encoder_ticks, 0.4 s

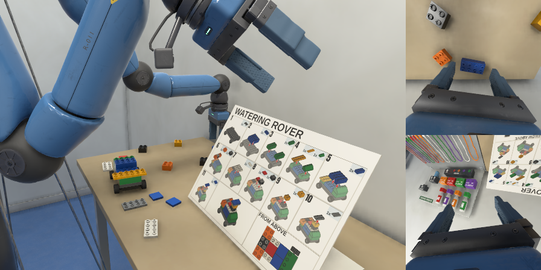R joints 4 12 141 0 -98 -32, 551 -249 410, 81 -6 -58, -25 86 -44, 94. L joints 29 28 62 0 -90 -9, 535 462 57, 0 0 -100, -34 94 0, 80. Torso joints 741. Base. Camera 432 -645 449, 4 95 -32, 100 -3 3
2093,2179,3647,2047,939,1680,94,2373,2362,2750,2049,1029,1950,80,741,0,0,2048

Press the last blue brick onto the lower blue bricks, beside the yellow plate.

2094,2179,3647,2047,939,1680,94,2368,2383,2658,2048,1104,1947,80,741,0,0,2048
